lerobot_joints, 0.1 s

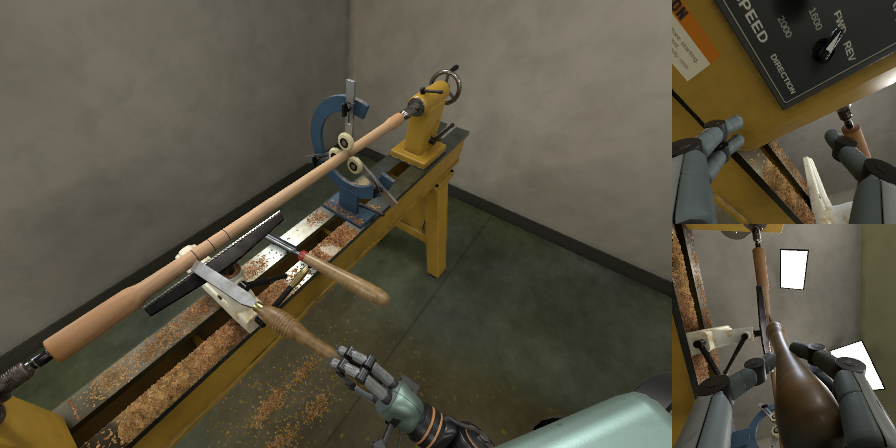R joints -47 0 118 -55 51 53, 315 -87 1122, 74 64 21, -15 -15 98, 13, tips 0 -15 143, 12 14 146, -12 15 146. L joints -62 16 108 -122 -52 -65, 219 421 1017, 87 48 -6, 31 -45 84, 90, tips 0 54 146, 12 -52 147, -12 -52 147. Torso joints 897. Base. Head -17 46. Camera 127 -23 1660, 67 -21 -72, -29 -96 0
{"right_j1.pos": -47.4, "right_j2.pos": -0.4, "right_j3.pos": 117.8, "right_j4.pos": -55.2, "right_j5.pos": 51.2, "right_j6.pos": 53.1, "right_grip.pos": 10, "right_thumb_x.pos": 0.0, "right_thumb_y.pos": -15.3, "right_thumb_z.pos": 143.3, "right_index_x.pos": 11.5, "right_index_y.pos": 13.9, "right_index_z.pos": 145.5, "right_middle_x.pos": -11.5, "right_middle_y.pos": 15.0, "right_middle_z.pos": 146.3, "left_j1.pos": -61.9, "left_j2.pos": 15.9, "left_j3.pos": 107.5, "left_j4.pos": -121.7, "left_j5.pos": -51.9, "left_j6.pos": -64.8, "left_grip.pos": 71, "left_thumb_x.pos": 0.0, "left_thumb_y.pos": 54.2, "left_thumb_z.pos": 145.6, "left_index_x.pos": 11.5, "left_index_y.pos": -52.5, "left_index_z.pos": 146.6, "left_middle_x.pos": -11.5, "left_middle_y.pos": -52.5, "left_middle_z.pos": 146.6, "t1.pos": 896.6, "forward.pos": 0.0, "left.pos": 0.0, "turn_left.pos": 0.0, "pan.pos": -17.1, "tilt.pos": 45.9}

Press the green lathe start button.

{"right_j1.pos": -47.1, "right_j2.pos": -0.4, "right_j3.pos": 117.5, "right_j4.pos": -55.0, "right_j5.pos": 51.5, "right_j6.pos": 53.0, "right_grip.pos": 0, "right_thumb_x.pos": 0.0, "right_thumb_y.pos": 0.9, "right_thumb_z.pos": 137.3, "right_index_x.pos": 11.5, "right_index_y.pos": -5.9, "right_index_z.pos": 134.6, "right_middle_x.pos": -11.5, "right_middle_y.pos": -6.8, "right_middle_z.pos": 134.4, "left_j1.pos": -61.7, "left_j2.pos": 16.1, "left_j3.pos": 103.9, "left_j4.pos": -116.1, "left_j5.pos": -61.5, "left_j6.pos": -64.5, "left_grip.pos": 71, "left_thumb_x.pos": 0.0, "left_thumb_y.pos": 54.0, "left_thumb_z.pos": 145.1, "left_index_x.pos": 11.5, "left_index_y.pos": -52.7, "left_index_z.pos": 146.1, "left_middle_x.pos": -11.5, "left_middle_y.pos": -52.7, "left_middle_z.pos": 146.1, "t1.pos": 896.6, "forward.pos": 0.0, "left.pos": 0.0, "turn_left.pos": 0.0, "pan.pos": -17.2, "tilt.pos": 45.9}
